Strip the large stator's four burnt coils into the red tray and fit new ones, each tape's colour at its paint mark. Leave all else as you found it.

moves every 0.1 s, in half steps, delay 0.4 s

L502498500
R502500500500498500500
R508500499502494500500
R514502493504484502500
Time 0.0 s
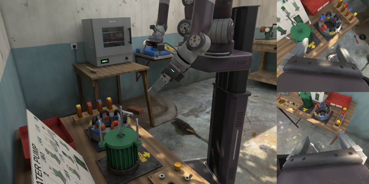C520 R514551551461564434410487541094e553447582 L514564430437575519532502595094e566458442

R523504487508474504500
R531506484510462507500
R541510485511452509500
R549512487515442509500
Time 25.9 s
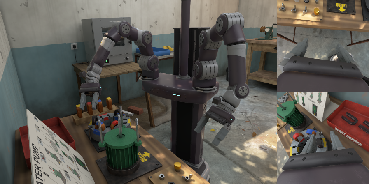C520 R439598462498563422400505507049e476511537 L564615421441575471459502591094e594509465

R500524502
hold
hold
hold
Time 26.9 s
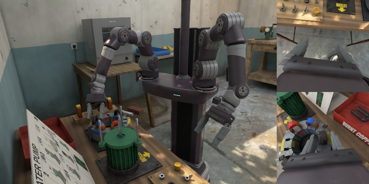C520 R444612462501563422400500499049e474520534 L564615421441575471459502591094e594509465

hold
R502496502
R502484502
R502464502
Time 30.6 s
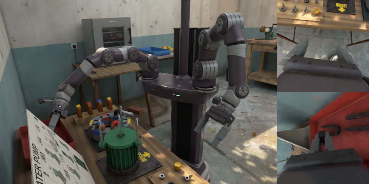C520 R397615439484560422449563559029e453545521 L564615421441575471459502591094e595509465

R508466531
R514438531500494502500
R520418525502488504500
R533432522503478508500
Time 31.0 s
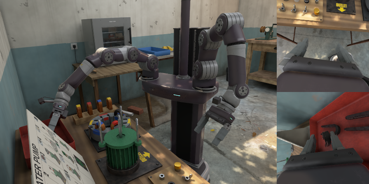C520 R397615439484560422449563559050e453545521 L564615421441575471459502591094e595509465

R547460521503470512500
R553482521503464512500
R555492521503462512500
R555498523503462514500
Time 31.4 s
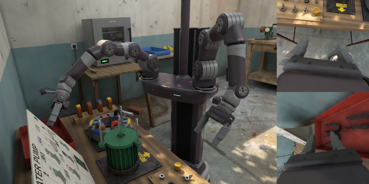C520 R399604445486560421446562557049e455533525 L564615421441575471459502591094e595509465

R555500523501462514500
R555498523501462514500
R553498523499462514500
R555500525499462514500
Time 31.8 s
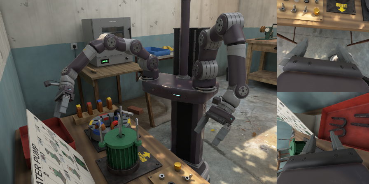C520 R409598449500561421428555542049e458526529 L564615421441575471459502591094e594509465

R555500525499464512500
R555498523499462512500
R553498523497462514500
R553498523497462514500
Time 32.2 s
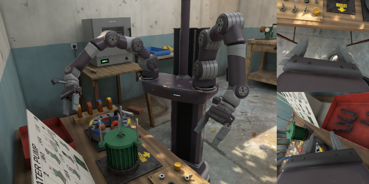C520 R421598454514562423413546521049e460523531 L564615421441575471459502591094e594509465

R555498525497462512500
R553498525495462512500
R553500525495462512500
R553500525495462512500
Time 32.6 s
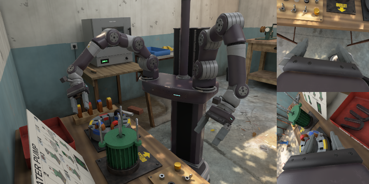C520 R432598459528563427407536496049e462520532 L564615421441575471459502591094e594509465

R553498525493462512500
R553498525493464512500
R552498527493462512500
R552498527491462511500
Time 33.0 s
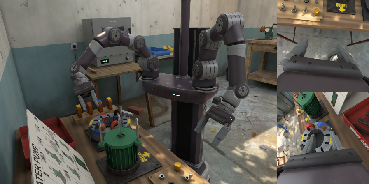C520 R443597464541564435409527469049e464518533 L564615421441575471459502591094e594509465

R551498525491462509500
R549498525491462509500
R548500527491464509500
R550510527492464507500
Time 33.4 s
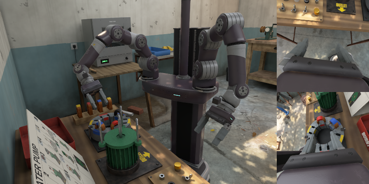C520 R454597469552565444419516444049e467516533 L564615421441575471459502591094e594509465

R547526525492466507500
R529548516494476506500
R513562509
R504554504500498500500
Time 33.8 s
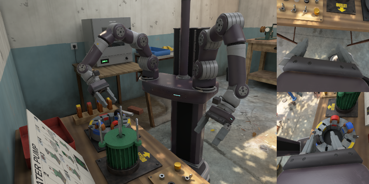C520 R463597474560566454434507425049e470514533 L564615421441575471459502591094e594509465

R502536502
R500518502
hold
hold
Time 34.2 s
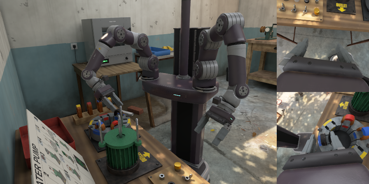C520 R471605478565566463451500413049e469518530 L564615421441575471459502591094e594509465

hold
hold
R502500502500500500460
R502500504500500500460
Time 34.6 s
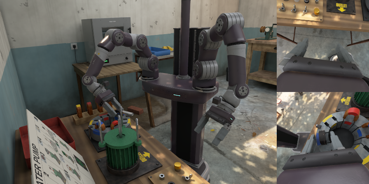C520 R471612478565566463451500413049e468521528 L564615421441575471459502591094e594509465

R500500504500500500462
hold
hold
R500496502
R500482502
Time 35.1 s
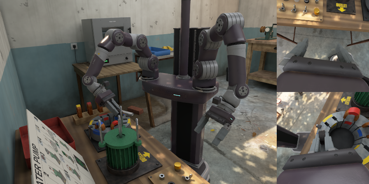C520 R471612478565566463451500413018e468521528 L564615421441575471459502591094e594509465

R502460502
R502434502
R498412502
R488408501500506498500
R474420498504516494500
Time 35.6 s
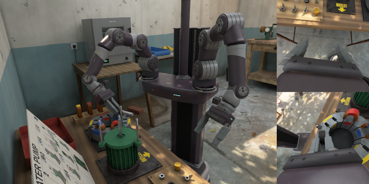C520 R471610478565566463451500413018e468521529 L564616421441575471459502591094e594509465

R456450493507524490500
R444480491507530490500
R439496488509534491500
R440502490509536489500
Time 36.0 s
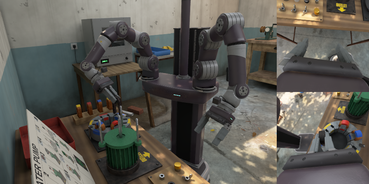C520 R470593478564566462448501415018e473511534 L564615421441575471459502591094e594509465

R440502490507536488500
R438502490507536488500
R438502490507536488500
R438502490507536488500
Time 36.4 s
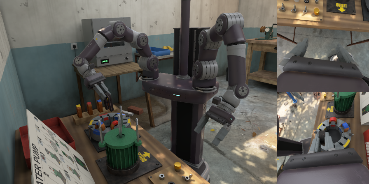C520 R457589476559565452430512429018e470511536 L564615421441575471459502591094e594509465

R438502490507536488500
R438502490505536486500
R438500490505534486500
R438500490505534488500
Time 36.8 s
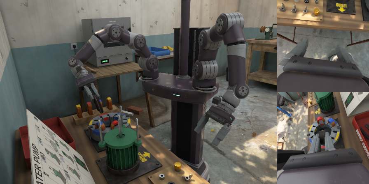C520 R446590473552563442417521448018e464515537 L564615421441575471459502591094e594509465

R438502492503536486500
R438502492503536486500
R436502492503536486500
R438502490501536486500
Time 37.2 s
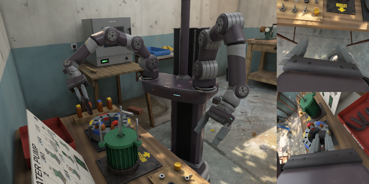C520 R430590471540561432409533476018e459519538 L564615421441575471459502591094e594509465

R437500490501536486500
R436500492501534486500
R436502492499534486500
R436502492499536486500
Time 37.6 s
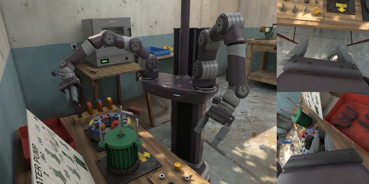C520 R418591469530560426409542498018e455523538 L564615421441575471459502591094e595509465

R438500492499536484500
R436502492497536484500
R436512492497536486500
R438524492497534486500
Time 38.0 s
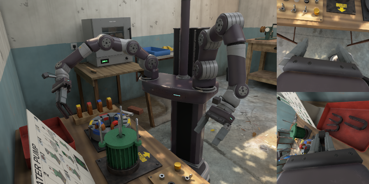C520 R404592466516558420417552521018e451528539 L564615421441575471459502591094e595509465

R452548495497526490500
R468572498496518494500
R484576499498510498500
R496568500
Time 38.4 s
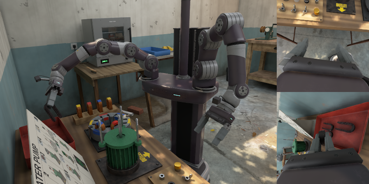C520 R388595464500556417435562543018e447534538 L564615421441575471459502591094e595509465

R504550502
R504534502
R502514502
hold
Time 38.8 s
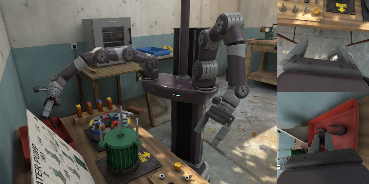C520 R382610463493555417443566549018e443546536 L564615421441575471459502591094e595509465

hold
R502498500500500500531
hold
hold
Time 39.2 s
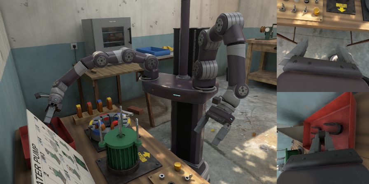C520 R382616463492555417442566549018e442552536 L564615421441575471459502591094e595509465

hold
R504496504
R505486518
R504470530
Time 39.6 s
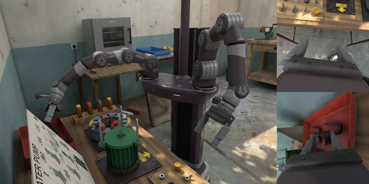C520 R382616463492555417442565549050e442552536 L564615421441575471459502591094e595509465

R506442530
R510420525500496502500
R528426528503486508500
R544446535505476514500
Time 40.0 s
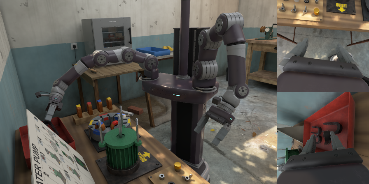C520 R382615465492555417443566549050e442550537 L564615421441575471459502591094e595509465

R552470537505470518500
R556488540505468520500
R556496542505468520500
R556500542503466518500
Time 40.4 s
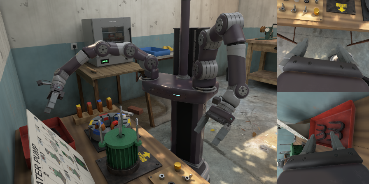C520 R386600472495556417437562546049e445537541 L564615421441575471459502591094e595509465

R556500542503466518500
R556500542503468520500
R558498540501468520500
R558498542501466518500
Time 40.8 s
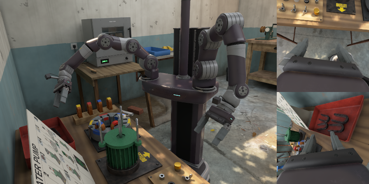C520 R398598480505558419419550531049e450528545 L564615421441575471459502591094e594509465

R554498541501466518500
R554498541501468518500
R556500542501468518500
R556500542499466518500
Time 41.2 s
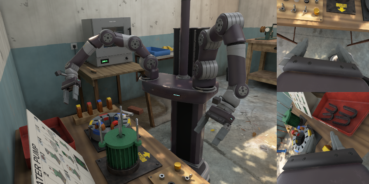C520 R409598489515560422408537511049e453522549 L564615421441575471459502591094e594509465

R554498541499466518500
R554498541499466518500
R553498543497466518500
R554502541497466518500
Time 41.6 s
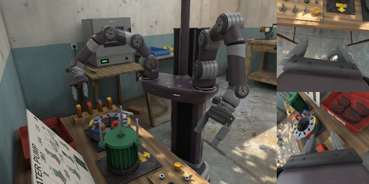C520 R419597497523563425404525491049e457517553 L564615421441575471459502591094e594509465

R552516539497468518500
R548532537497470514500e499500508
R531548524498480508500e484516503
R511560511e474530498
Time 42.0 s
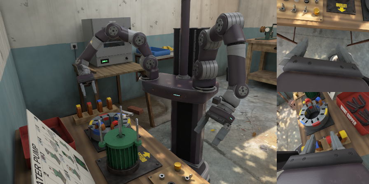C520 R430597506532565431406511468049e462513556 L564615421441575471459502591094e594509465

R504554504e476532497
R502534502e484522497
R502516502500500502500e492510498
Re498502500
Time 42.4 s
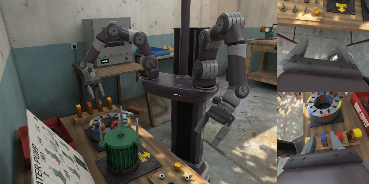C520 R440605513538566436414500449049e462513558 L564615421441575471459502591094e594509465

hold
hold
R500498500
hold
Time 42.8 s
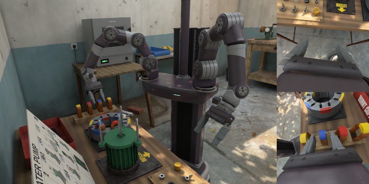C520 R440612513538566436414500449049e458519557 L564615421441575471459502591094e594509465

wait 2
R502498500500500500460
R502498498500500500460
R500498498500500500460
R500498500500500500482
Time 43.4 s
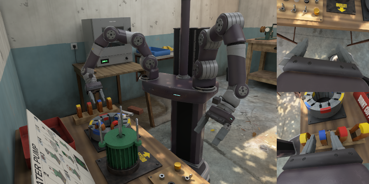C520 R440612513538567436414500449049e458519557 L564615421441575471459502591094e594509465

hold
R502496500
R502482500
R502464502
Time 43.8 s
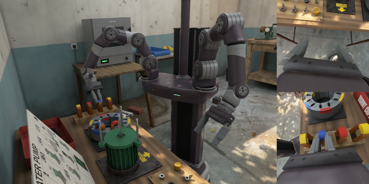C520 R440612512538567436414500449018e458519557 L564615421441575471459502591094e594509465

R502440502
R506420498500498500500
R519416483500490500500
R534426464498484500500
R552454445498476500500
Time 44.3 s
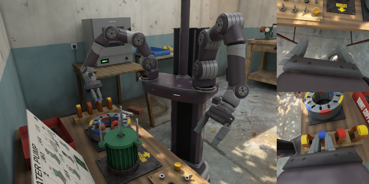C520 R440609512538567436414500449018e460516557 L564615421441575471459502591094e594509465

R562480434498470500500
R569494430498468498500
R569498430498468498500
R569498428498468500500
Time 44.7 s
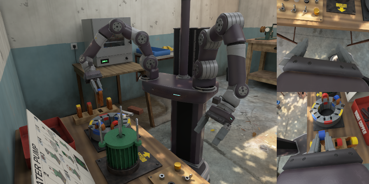C520 R443593508542567439417500444018e468507556 L564615421441575471459502591094e594509465

R567500430498470500500
R560506438498474500500
R549512449498478500500
R528518472500486498500
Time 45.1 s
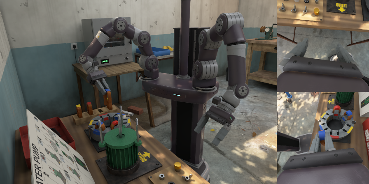C520 R457590494555567450433500426018e472507546 L564615421441575471459502591094e594509465

R508520493
R500514502498500500500
R500504502
hold
